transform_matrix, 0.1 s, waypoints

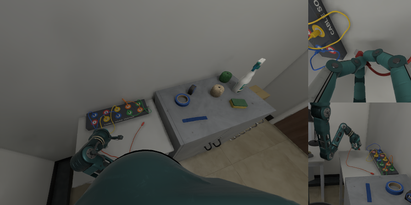R 379 220 129, 39 27 -88, -78 61 -16, 7, tips 0 4 149, 14 8 152, -14 8 152. Base. Camera 103 -17 740, 59 -14 -79, -23 -97 0
matrix: -0.492 -0.776 0.394 0.379 -0.743 0.611 0.275 0.220 -0.454 -0.157 -0.877 0.129; gripper: 0.007; thumb: 0.000 0.004 0.149; index: 0.014 0.008 0.152; middle: -0.014 0.008 0.152
base: 0.000 0.000 0.000

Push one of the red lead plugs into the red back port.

matrix: -0.503 -0.805 0.315 0.393 -0.721 0.591 0.362 0.258 -0.478 -0.045 -0.877 0.141; gripper: 0.003; thumb: 0.000 0.013 0.142; index: -0.007 -0.004 0.139; middle: 0.007 -0.004 0.139
base: -0.001 0.000 0.000
